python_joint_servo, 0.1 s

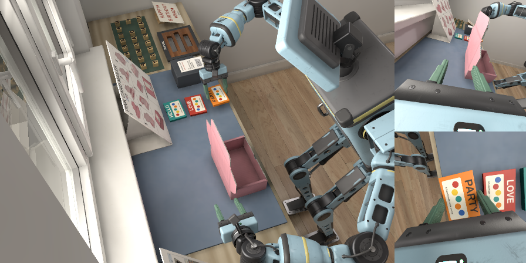R joints 120 81 -103 112 -76 70 -67, 418 -376 56, -3 33 -94, 100 6 -1, 74. L joints 95 51 -65 75 -35 70 -82, 587 210 179, 1 -96 -29, -100 -1 1, 56. Torso joints 358. Base. Camera 811 767 1326, -15 -60 -79, -95 30 -4
right.servo_j([2.098, 1.414, -1.802, 1.955, -1.334, 1.214, -1.172])
right.gripper.move(0.074)
left.servo_j([1.662, 0.886, -1.126, 1.318, -0.609, 1.217, -1.427])
left.gripper.move(0.056)
torso.move(0.358)
base.move(0.000, 0.000, 0.000)

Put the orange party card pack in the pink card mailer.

right.servo_j([2.131, 1.342, -1.742, 2.015, -1.328, 1.256, -1.013])
right.gripper.move(0.070)
left.servo_j([1.662, 0.884, -1.126, 1.313, -0.609, 1.219, -1.429])
